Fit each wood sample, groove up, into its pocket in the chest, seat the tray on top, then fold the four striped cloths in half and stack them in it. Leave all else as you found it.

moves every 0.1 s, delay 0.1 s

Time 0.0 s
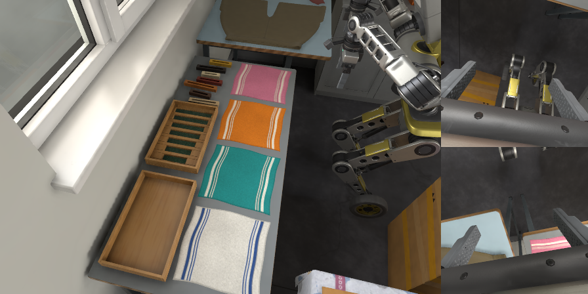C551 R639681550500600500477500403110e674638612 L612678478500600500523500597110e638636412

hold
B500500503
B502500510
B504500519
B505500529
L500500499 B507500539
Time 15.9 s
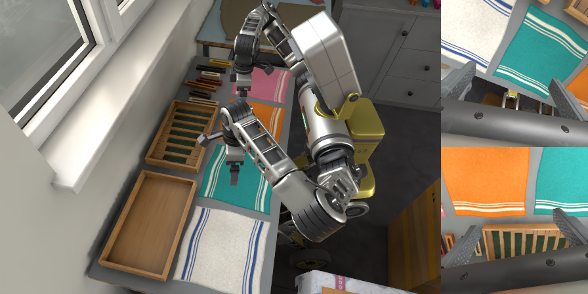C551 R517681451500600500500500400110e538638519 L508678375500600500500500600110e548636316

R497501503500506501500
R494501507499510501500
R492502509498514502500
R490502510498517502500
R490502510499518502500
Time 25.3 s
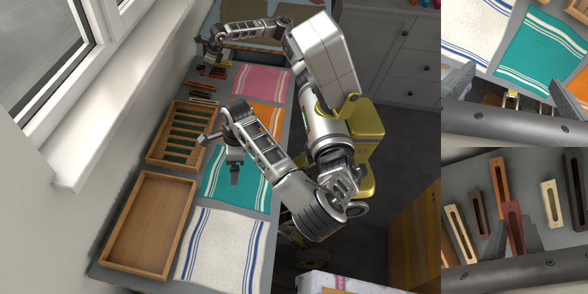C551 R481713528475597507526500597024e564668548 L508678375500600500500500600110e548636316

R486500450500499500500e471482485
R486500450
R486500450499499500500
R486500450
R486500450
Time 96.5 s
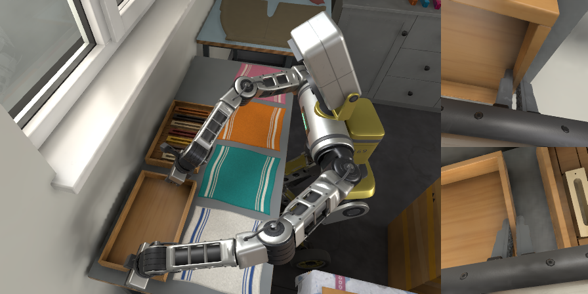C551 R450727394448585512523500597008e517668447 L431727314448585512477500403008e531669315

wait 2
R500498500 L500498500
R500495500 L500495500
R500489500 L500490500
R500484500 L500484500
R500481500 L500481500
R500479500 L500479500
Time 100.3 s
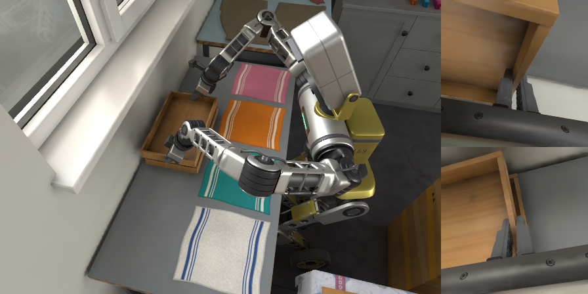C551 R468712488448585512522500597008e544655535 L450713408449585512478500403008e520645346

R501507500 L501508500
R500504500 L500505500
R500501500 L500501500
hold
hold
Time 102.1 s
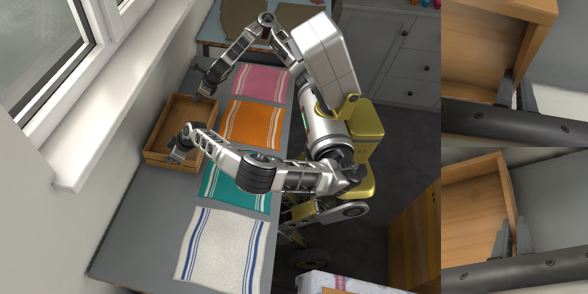C551 R469718490448585512523500597008e544658536 L450718410449585512477500403008e519648348

R500502500 L500502499
R501502500 L500502500
R501502500 L500501500500501502500
hold
L500500500
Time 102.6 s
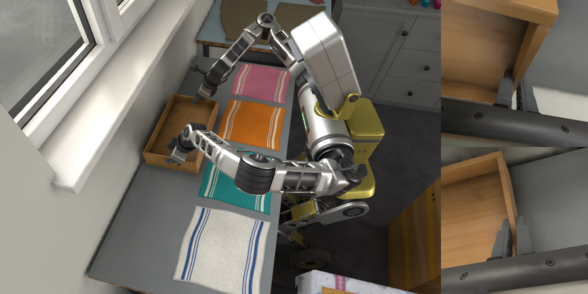C551 R469719490448585512523500597008e544658536 L450719410448585512477500403008e519648348

hold
hold
R500501500500500500522 L500501500500500500522
hold
hold
hold
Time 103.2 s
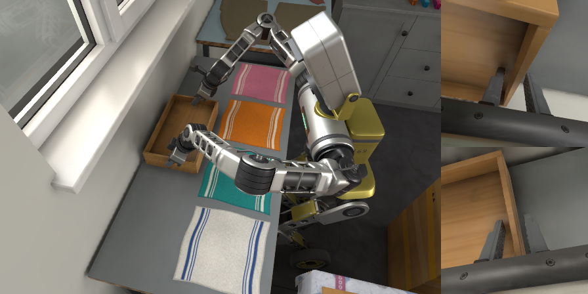C551 R469720490448585512523500597030e544658536 L450720410448585512477500403030e519648348

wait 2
R501497500 L501496500
R502492500 L502491499
R503484499 L503484499
R504478498500500500520e505490499 L505479498500501500520
R508479494501497498500 L509479497499504500500
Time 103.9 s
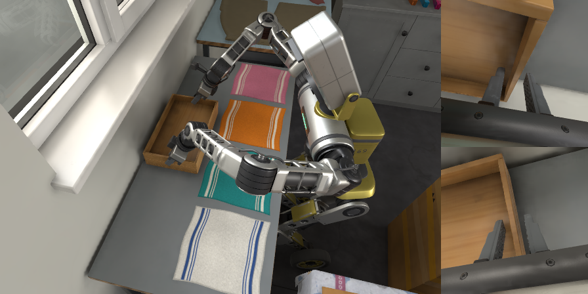C551 R470716490448585512523500597030e545657536 L451716409448585512477500403030e520647347

R511484489502493497500 L513484494497507499500
R514491483502489496500 L515491492496511497500
R516496479503486495500 L517496491495515496500e508497484
R518499477503484494500 L519499489494517496500e508498483
R518501477503483494500 L520501488494518497500
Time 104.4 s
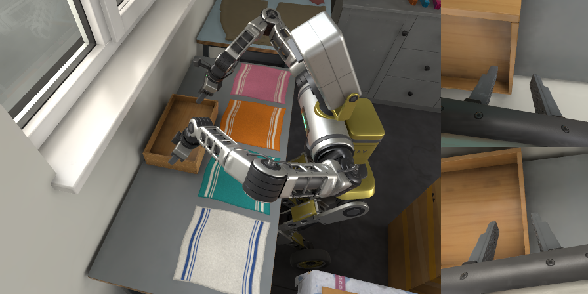C551 R477709482452587507505495600050e546653535 L459709406454587516458495409050e525643339

R518502478503483494500 L520502488494518497500
R518501477504484494500 L520501489494517496500
R519501477504484494500 L520501489494517496500
R519501477503484493500 L521501488493517496500
R519501477503484493500e493492491 L520501488493517497500
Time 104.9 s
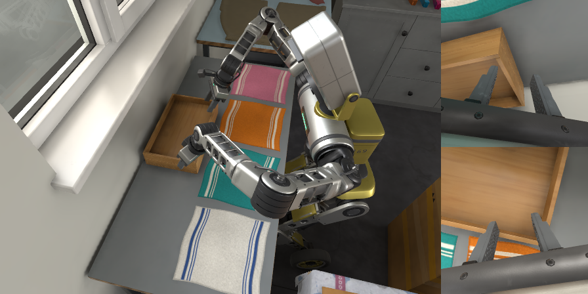C551 R486709471460592500477490597050e544651533 L469709400464591519434490426050e528644331

R519501477503484494500e493491490 L520501488494518497500
R519501477503483494500 L520501487494518496500
R518501477503483494500 L521501487494517496500
R518501478503484494500 L521501488494517496500
R519501478503484494500 L520501488494517496500
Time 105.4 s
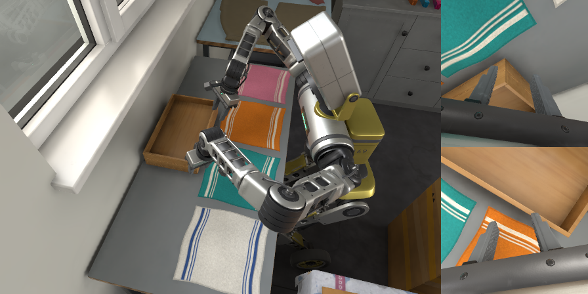C551 R497710458473596495445489583050e538647526 L481710393478596518411487455050e533646323

R519503478503484494500 L519503488494517496500
R519505479503484494500 L519505488494517497500e506500493
R519508479503485494500 L519509487494515497500
R518511479503487495500 L520511487495513497500
R518515479502489496500 L519515488496512497500
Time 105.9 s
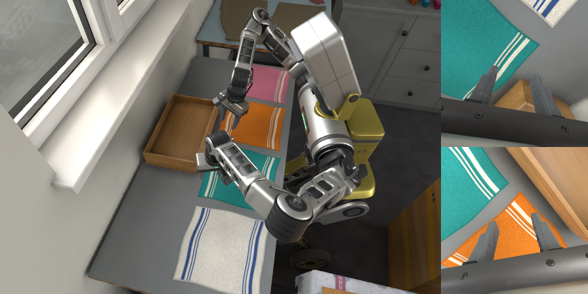C551 R506712447483598495424491565050e533645519 L490712387487598513402489482050e535647320

R517517480502489496500 L519517488496512497500
R517518481502489496500e486501479 L518518488495512497500
R517517481502489496500 L518517488495512497500
R518517481502489495500 L518517488496512498500
R517517481502488495500 L518517488496512498500
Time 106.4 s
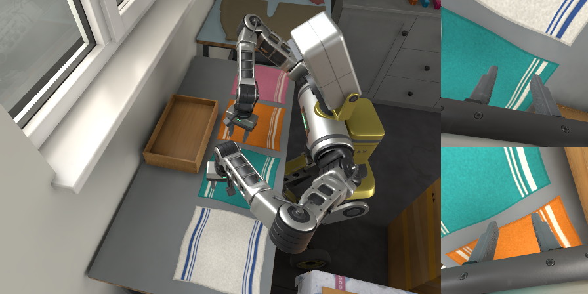C551 R517722436493600497411495545050e523647505 L501721380495600506400495508050e538652314

R516516482502489496500 L517517489496512497500
R515515483502490497500 L516515490496511497500
R512512487501492497500 L512511492497508499500
R507507492501495498500 L508508495498505499500e501500499
R503503496 L504504498
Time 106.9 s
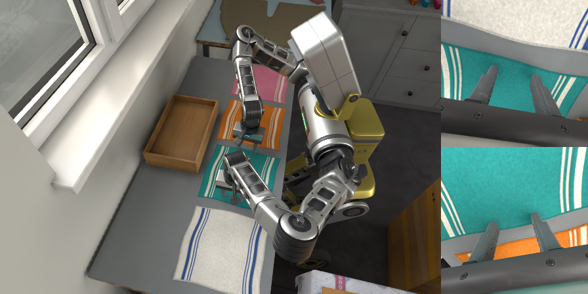C551 R525729427500600500404500529050e518650495 L509729375499600500404499527050e539654312

hold
hold
hold
R500502501 L499501500
R500504501 L499505500
R500504500 L500508500
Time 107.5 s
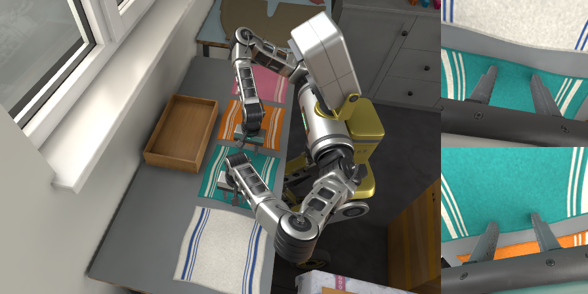C551 R525730427500600500404500528050e518650494 L510730375500600500404500528050e539654312

R500503500 L501507500
R500503500 L501507500
L501506500
L501504500
L501503500
hold
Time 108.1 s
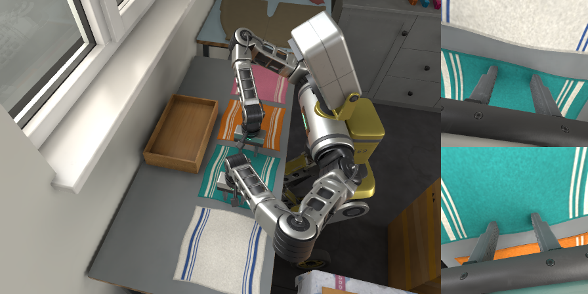C551 R525731427500600500404500528050e518651494 L510731375500600500404500528050e538655312

hold
R500501500 L501502500
hold
R500501500500500500495 L501502500500500500495
R500502500
L500503500
hold
R500502500500499500495 L500503500500500500495
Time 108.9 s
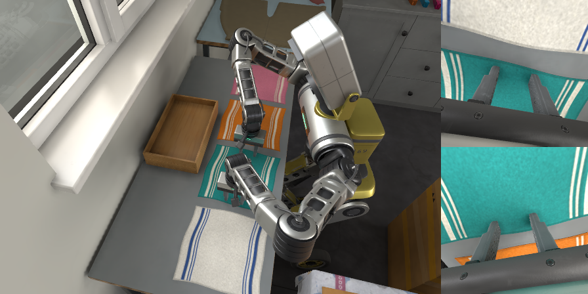C551 R525731427500600500404500528045e518651494 L510731375500600500404500528045e538655312

L500502500
R499502500500500500500
hold
R499502500500500500495 L500503500501500500494
hold
R499502500500500500497
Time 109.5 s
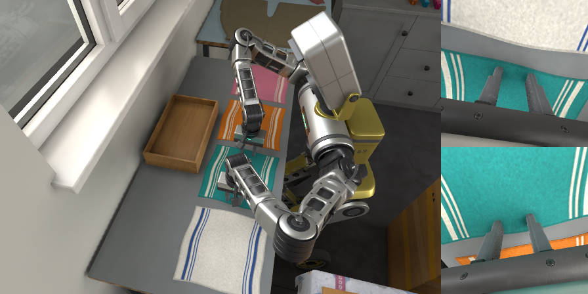C551 R525731427500600500404500528036e517651494 L510731375499600500404499528035e539655312

L500502500
R500501500500500500497 L500502500500500500495
R500502500
L499503500
hold
R499502500500500500495 L499502500500500500494
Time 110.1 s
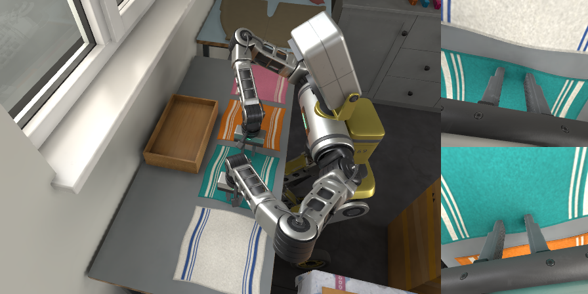C551 R525731427500600500404500528031e517651494 L510731375500600500404500528031e538655312

hold
R500502500500500500497
L500503500
R500501500500500500497 L500503500500500500495
hold
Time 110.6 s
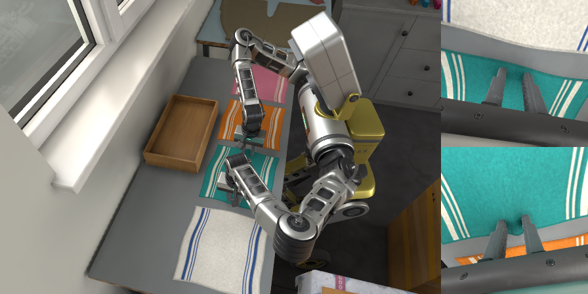C551 R525731427500600500404500528021e517651494 L510731375500600500404500528021e538655312

R499502500500500500497
hold
R499502501500500500497 L499502500500500500494
hold
L500503500
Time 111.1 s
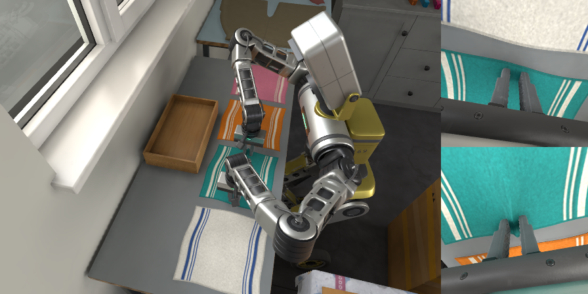C551 R525731427500600500404500528016e517651494 L510731375500600500404500528015e538655312

hold
R500502500500500500495 L500503499500500500495
hold
R500502500501500500497
hold
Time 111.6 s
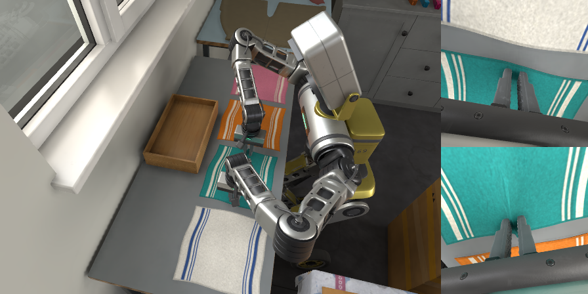C551 R525731427500600500404500527006e518651494 L510731375499600500404500528011e538655312

R499502501500500500497 L500502500500500500497
hold
R500502501500500500505 L499503500500500500497
hold
R500502500500500499495
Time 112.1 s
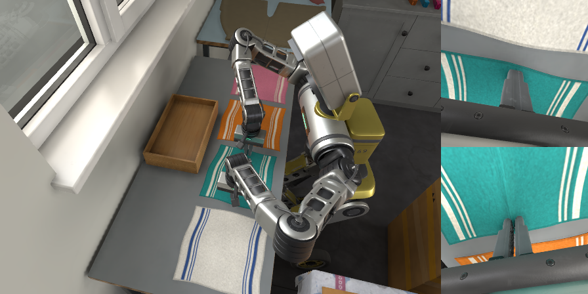C551 R525731427500600500404500527005e518651494 L510731375499600500404500528000e538655312

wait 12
L500502500
hold
hold
L499503500
hold
hold
hold
hold
hold
hold
hold
hold
hold
L500502500
hold
hold
L499503500
hold
hold
hold
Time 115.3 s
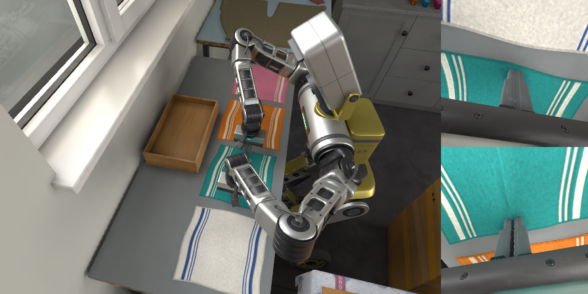C551 R525731427500600500404500527002e517651494 L510731375499600500404500528000e538655312

hold
hold
hold
hold
hold
hold
L500502500
hold
hold
L499503500
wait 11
L500499500
L500499500500500500540
L500498500501500500540
L500498500501500500540
L500498500500500500513
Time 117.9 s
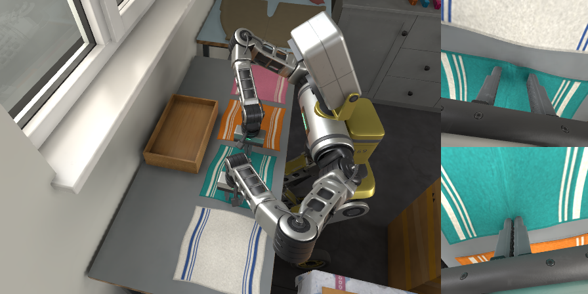C551 R525731427501600500404501527002e517651494 L510730375500600500404499528049e539655312

hold
L501500501
hold
hold
L500500501
hold
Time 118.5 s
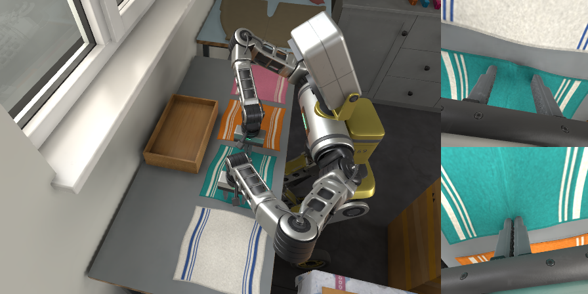C551 R525731427501600500404501527002e517651494 L511730375500600500404500528052e539655312

hold
hold
L500502500
L500504500
L500506500
L500506500
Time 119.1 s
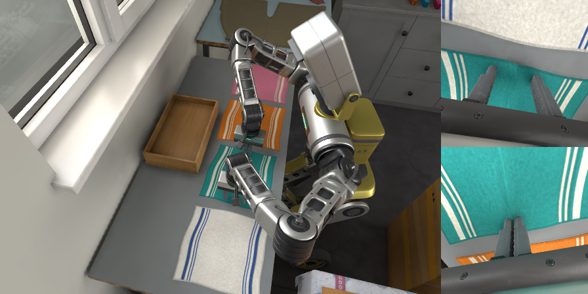C551 R525731427501600500404501527002e517651494 L511731375500600500404500528052e538655312

L500507500
L500506500
L500505500
L500504500
L500504500501500500500
L500503500
hold
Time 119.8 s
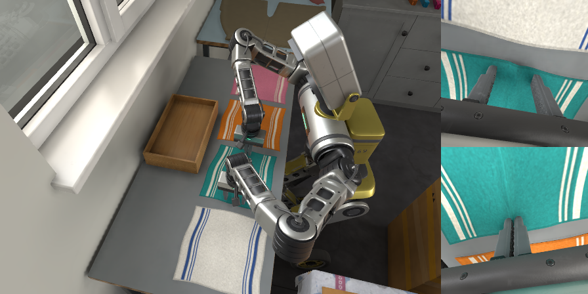C551 R525731427500600500404500527002e517651494 L511731375500600500404500528052e538655312

hold
L500504500500500500496
hold
L500503500
hold
L500503500501500500496
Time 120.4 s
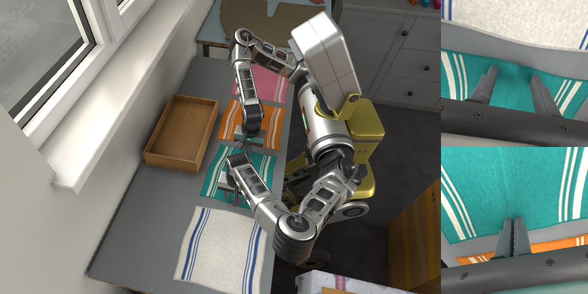C551 R525731427500600500404500527002e517651494 L511731375500600500404500528049e538655312

hold
L500504500500500500497
hold
L499503500500500500497
hold
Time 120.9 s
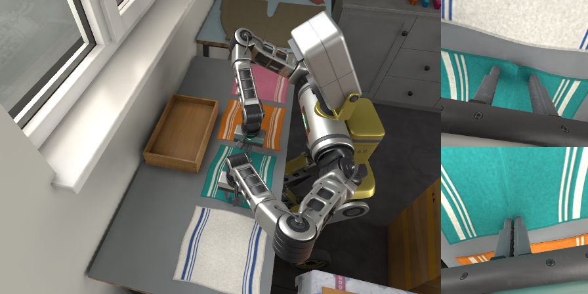C551 R525731427500600500404500527002e517651494 L511731375500600500404500528041e538655312

L500504500501500500496
hold
hold
hold
L500504499500500500496
hold
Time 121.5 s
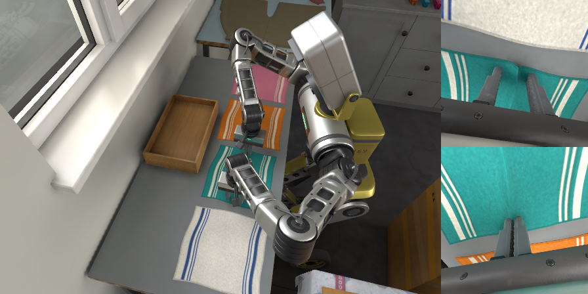C551 R525731427500600500404500527002e517651494 L511731375500600501404500528038e538656312

hold
hold
L499503500500500500495
L499504500
hold
hold
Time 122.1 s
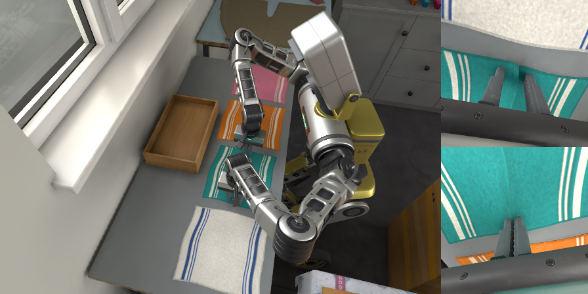C551 R525731427500600500404500527002e517651494 L511731375500600500404500528030e538656312

L500504499500500500496
hold
hold
hold
L499504500500500500496
hold
